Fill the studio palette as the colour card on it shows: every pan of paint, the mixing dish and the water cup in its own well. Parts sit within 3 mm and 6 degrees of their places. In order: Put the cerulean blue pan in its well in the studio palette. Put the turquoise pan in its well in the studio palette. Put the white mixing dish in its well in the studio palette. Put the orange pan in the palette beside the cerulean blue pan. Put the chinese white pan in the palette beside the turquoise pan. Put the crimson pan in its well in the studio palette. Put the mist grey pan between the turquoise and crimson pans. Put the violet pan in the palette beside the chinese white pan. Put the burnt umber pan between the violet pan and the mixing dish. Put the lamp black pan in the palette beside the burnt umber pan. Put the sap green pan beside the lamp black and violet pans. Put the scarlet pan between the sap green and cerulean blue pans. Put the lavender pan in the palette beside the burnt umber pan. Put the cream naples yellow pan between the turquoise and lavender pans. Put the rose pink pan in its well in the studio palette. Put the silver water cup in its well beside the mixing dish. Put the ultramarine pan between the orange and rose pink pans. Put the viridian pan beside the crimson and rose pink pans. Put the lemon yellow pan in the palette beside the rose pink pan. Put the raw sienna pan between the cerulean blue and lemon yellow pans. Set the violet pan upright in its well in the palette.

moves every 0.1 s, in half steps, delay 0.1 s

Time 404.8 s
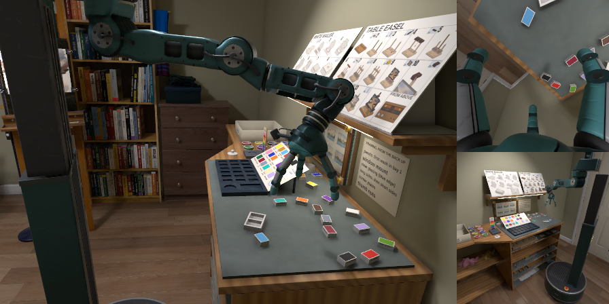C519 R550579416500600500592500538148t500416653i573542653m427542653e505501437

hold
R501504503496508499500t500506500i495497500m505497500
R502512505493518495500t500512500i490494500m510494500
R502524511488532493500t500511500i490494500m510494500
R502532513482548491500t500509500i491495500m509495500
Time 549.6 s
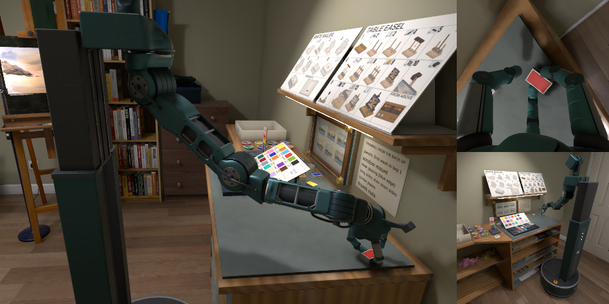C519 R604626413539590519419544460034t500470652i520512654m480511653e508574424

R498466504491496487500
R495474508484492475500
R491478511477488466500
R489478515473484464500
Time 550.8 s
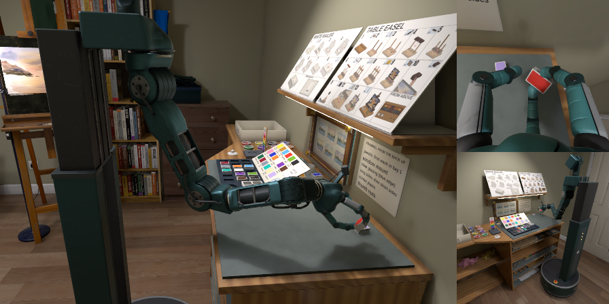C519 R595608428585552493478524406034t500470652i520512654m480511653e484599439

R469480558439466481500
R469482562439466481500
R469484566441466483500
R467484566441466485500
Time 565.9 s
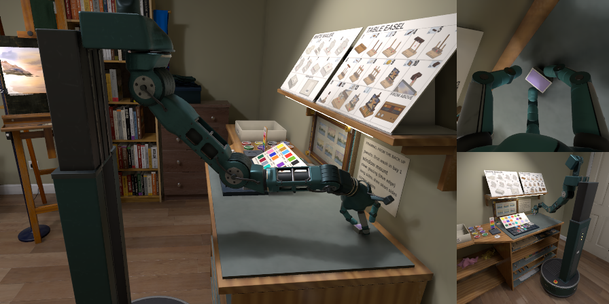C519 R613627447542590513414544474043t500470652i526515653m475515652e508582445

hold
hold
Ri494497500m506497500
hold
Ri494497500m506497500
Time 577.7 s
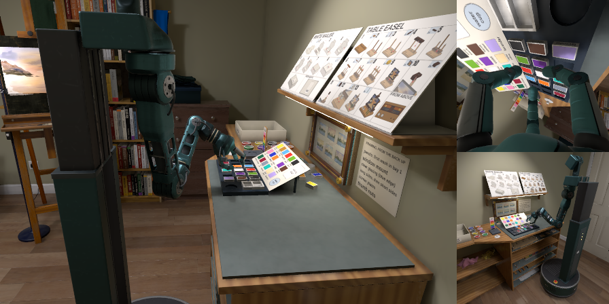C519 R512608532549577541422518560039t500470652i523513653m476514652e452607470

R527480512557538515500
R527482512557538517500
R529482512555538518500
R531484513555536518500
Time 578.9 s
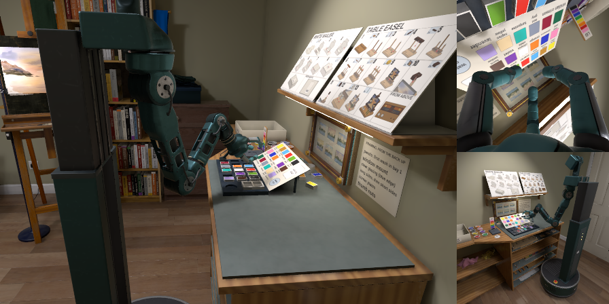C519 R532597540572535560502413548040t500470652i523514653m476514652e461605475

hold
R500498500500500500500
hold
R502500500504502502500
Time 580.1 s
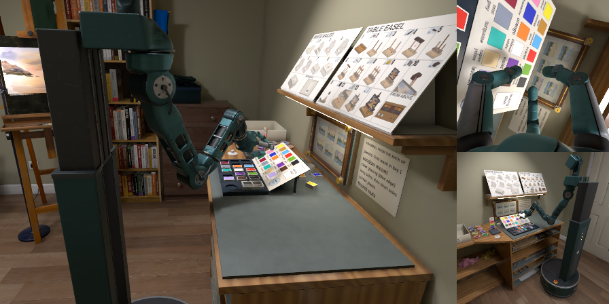C519 R545595544579538547549413489040t500470652i523514653m476514652e472601480

R537496511541538543500
R537496511539538545500
R535498513537538545500
R533498513537538545500
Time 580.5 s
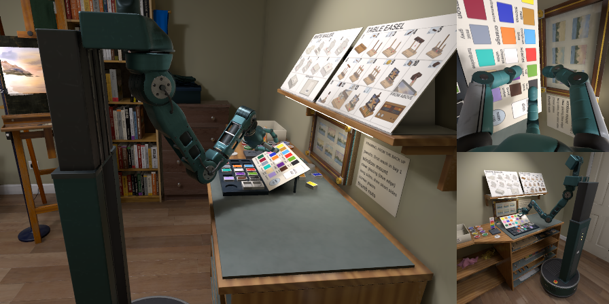C519 R552595547577551538564442449040t500470652i523514653m476514652e480597483

R533498513535540545500
R533496513533540545500
R533496515532540547500
R533498515530540547500
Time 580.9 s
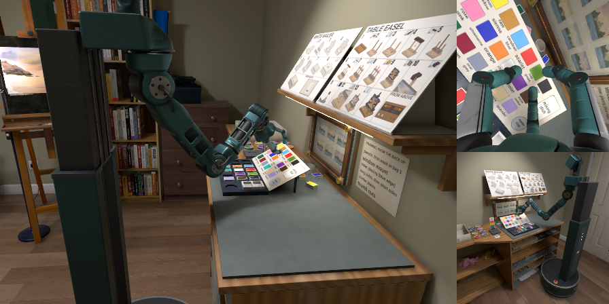C519 R559595549567567532557480420040t500470652i523514653m476514652e488592485

R531498515528542546500
R529496514526542546500
R529494514526542546500
R529494514524542546500
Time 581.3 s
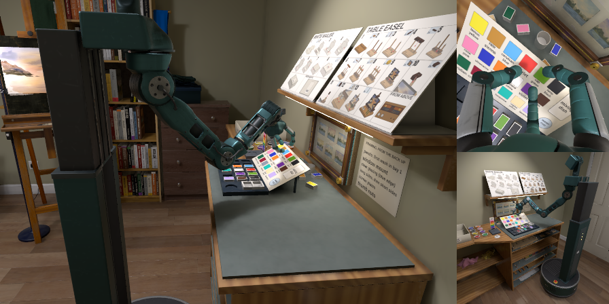C519 R566595553550582529530515406040t500470652i523514653m476514652e496585488

R527494514521540544500
R523494512517536539500
R517496509512526529500
R511498507507518519500
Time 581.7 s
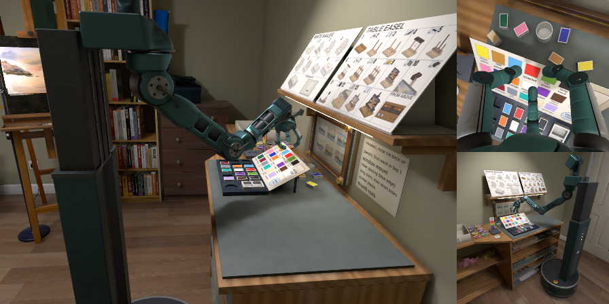C519 R571594556530590531493534406040t500470652i523514653m476514652e503577490

R506498502503510508500
hold
hold
hold
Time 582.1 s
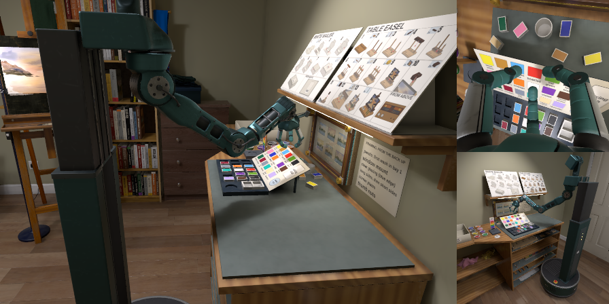C519 R573593557525592531482536409040t500470652i523514653m476514652e505575491

R487502493498500496500
R471506486495500490500
R450512476489500483500
R434514467486502479500
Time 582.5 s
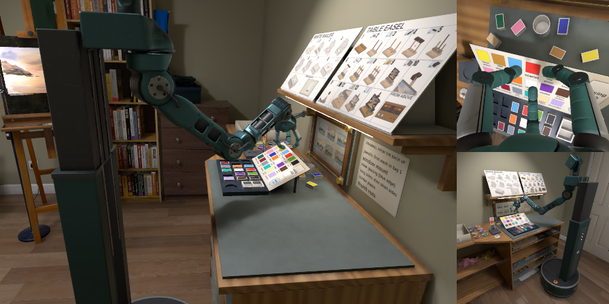C519 R569594554530591529484535408040t500470652i523514653m476514652e502578490

R419518457482504474500
R410520451480504470500
R402520446478506470500
R396520443478506470500
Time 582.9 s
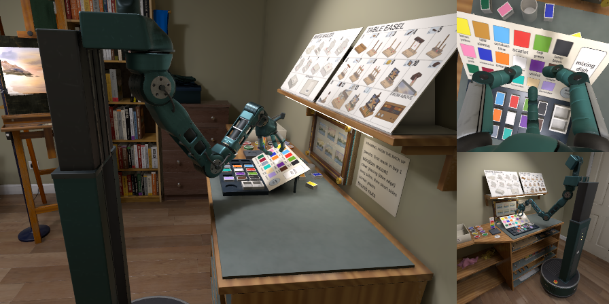C519 R551598544548586516487526404040t500470652i523514653m476514652e485593486

R394520443476506470500
R396522443474504470500
R398520446474502472500
R406518450474502474500
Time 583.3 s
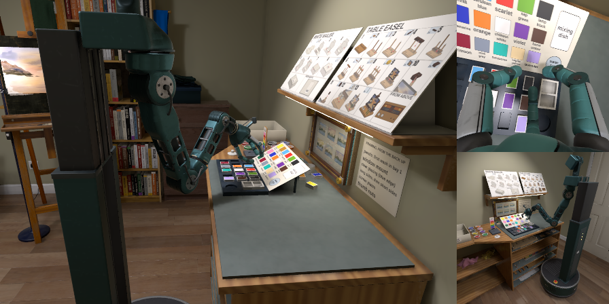C519 R529602532567574501488512401040t500470652i523514653m476514652e463605476

R427514460480500478500
R448510472485498485500
R473506486491500493500
hold
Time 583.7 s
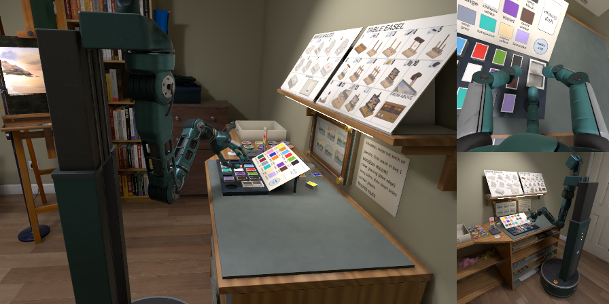C519 R515604524577563492490500401040t500470652i523514653m476514652e450608463

hold
hold
hold
B500500503
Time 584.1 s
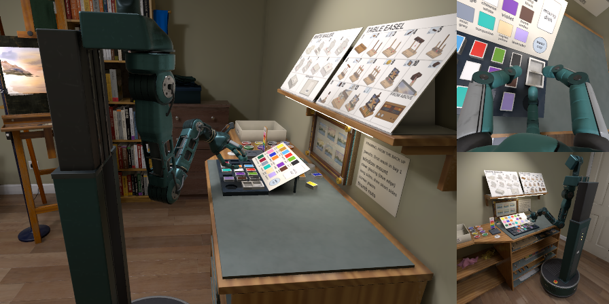C519 R515604524577563491489499401040t500470652i523514653m476514652e450608463

B499500509
B499500517
B499500524
B498500531
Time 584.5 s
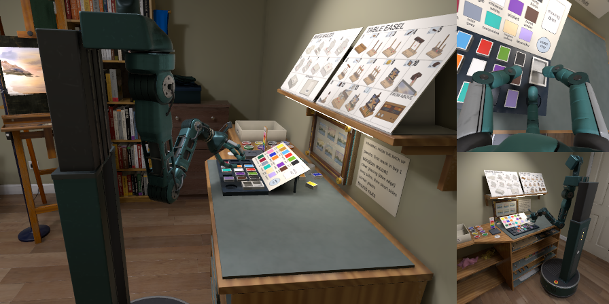C519 R512604527577563494492499400040t500470652i523514653m476514652e449608463

B498500537
B498500543
R498500502 B497500548
B496500553
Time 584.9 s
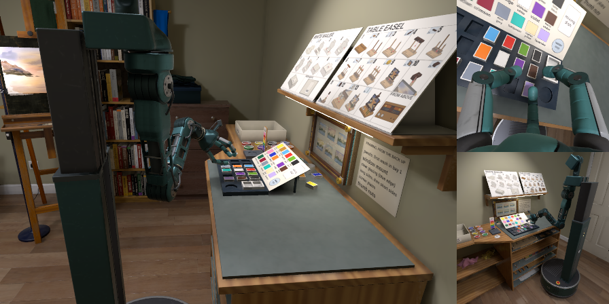C519 R502604536577563503504499400040t500470652i523514653m476514652e447608466

B496500559
B497500564
B496500568
B496500571
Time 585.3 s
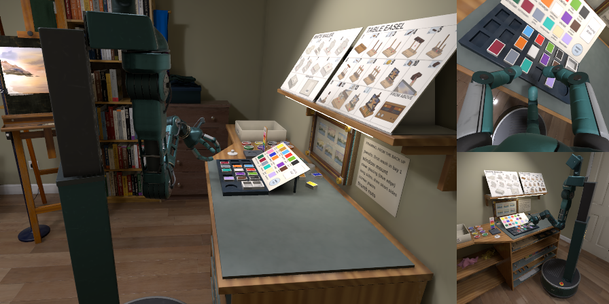C519 R483604548576563517522499402040t500470652i523514653m476514652e443608469

B495500575
B495500578
R498498499500498500500 B495500581
B495500583
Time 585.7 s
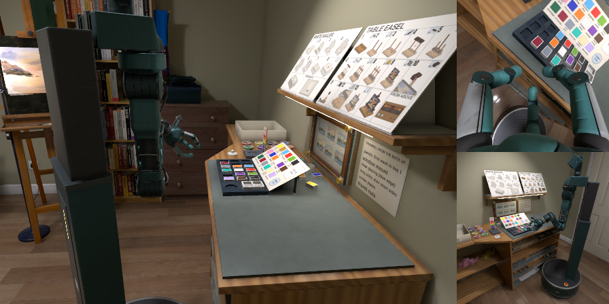C519 R458604558570563534544499410040t500470652i523514653m476514652e437608471

R500500500 B495500584
B495499585
B495499585
R500500500 B495499585
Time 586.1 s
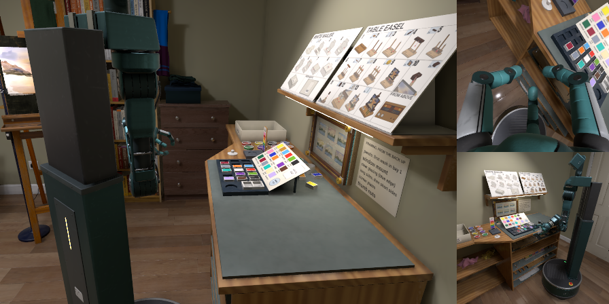C519 R428604562559563551566499425040t500470652i523514653m476514652e429608473

B495499584
B495499582
B495499580
B495499577
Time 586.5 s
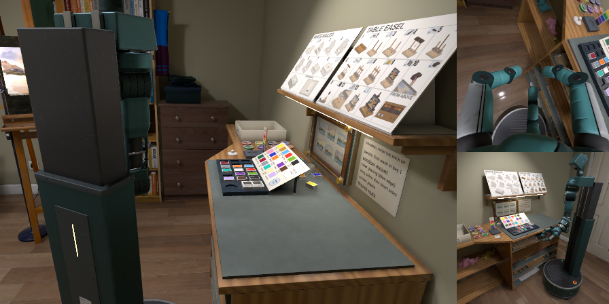C519 R398604558544563564582499443040t500470652i523514653m476514652e422608472

B496499574
B496499570
B496499567
B496499562
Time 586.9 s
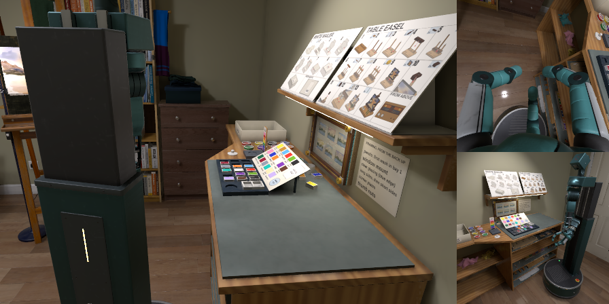C519 R374604549529563572593499463040t500470652i523514653m476514652e415608470

B497499557
B497499551
R502500502 B498499546
B498500540
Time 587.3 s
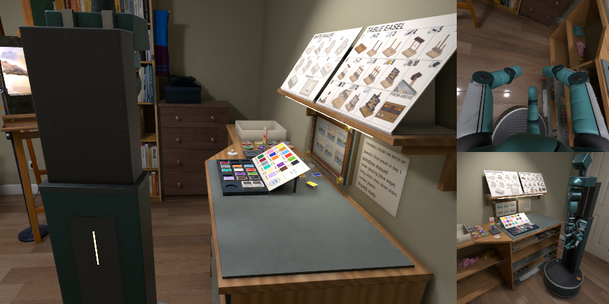C519 R357604538517563576598499479040t500470652i523514653m476514652e411608468

B498500534
B498500528
B499500522
R500500500500502500500 B500500515
